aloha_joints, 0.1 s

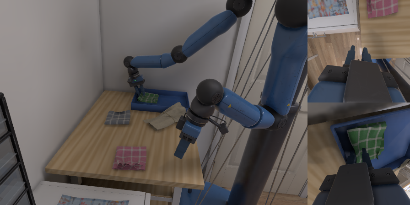R joints 20 37 43 -6 -101 74, 521 -400 37, -37 2 -93, -93 7 37, 22. L joints 21 -14 134 6 -106 -39, 362 300 151, 26 0 -97, -33 -94 -8, 24. Torso joints 788. Base. Camera 480 828 583, -3 -90 -44, -100 0 6
[0.362, -0.249, 2.341, 0.099, -1.849, -0.675, 0.26, 0.348, 0.652, 0.749, -0.104, -1.762, 1.297, 0.24, 0.788, 0.000, 0.000, 0.000]

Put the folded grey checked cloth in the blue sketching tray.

[0.362, -0.249, 2.341, 0.099, -1.849, -0.675, 0.26, 0.350, 0.634, 0.832, -0.095, -1.802, 1.290, 0.24, 0.788, 0.000, 0.000, 0.000]
